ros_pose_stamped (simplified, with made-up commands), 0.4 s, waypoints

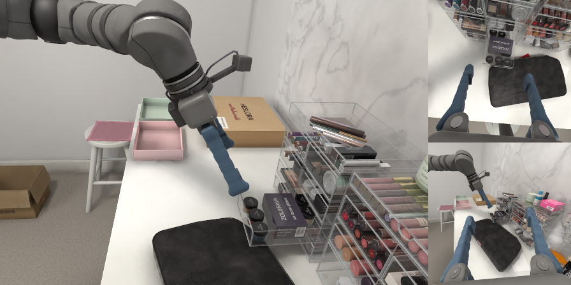R 475 -264 316, 66 74 -7, 73 -62 29, 124. L 648 58 214, 48 -12 -87, -25 -97 0, 123. Camera 434 -347 515, 35 80 -50, 93 -36 7
right_pose: {position: {x: 0.4750, y: -0.2641, z: 0.3160}, orientation: {x: -0.616, y: -0.394, z: -0.657, w: 0.185}}
right_gripper: {position: 0.1240}
left_pose: {position: {x: 0.6477, y: 0.0580, z: 0.2137}, orientation: {x: 0.959, y: -0.120, z: 0.253, w: 0.030}}
left_gripper: {position: 0.1231}

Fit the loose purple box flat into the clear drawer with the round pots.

right_pose: {position: {x: 0.4750, y: -0.2641, z: 0.3158}, orientation: {x: -0.616, y: -0.394, z: -0.656, w: 0.185}}
left_pose: {position: {x: 0.6462, y: 0.0579, z: 0.2142}, orientation: {x: 0.962, y: -0.118, z: 0.246, w: 0.031}}
